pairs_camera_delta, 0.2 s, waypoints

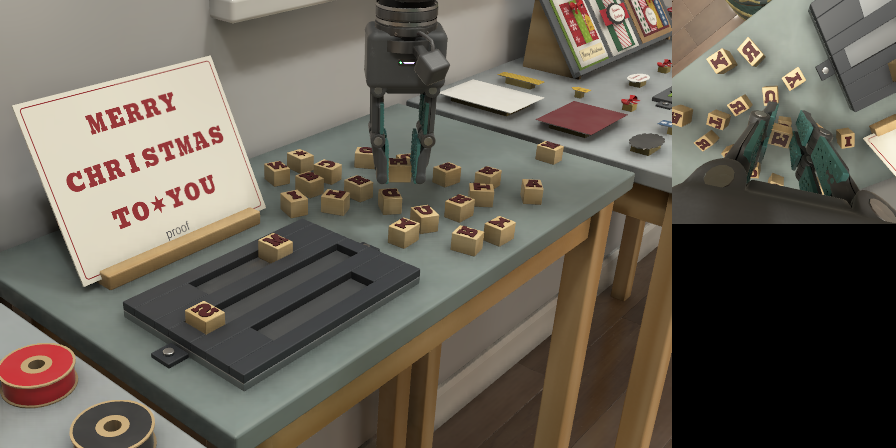R 70 -71 949, -1 89 45, -100 0 -2, 27. Camera 1195, 2 -89 -45

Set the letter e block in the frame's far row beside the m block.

position x=-46 y=+17 z=-39 rotation rx=-0.4 ry=+10.8 rz=+6.1 grip=-27
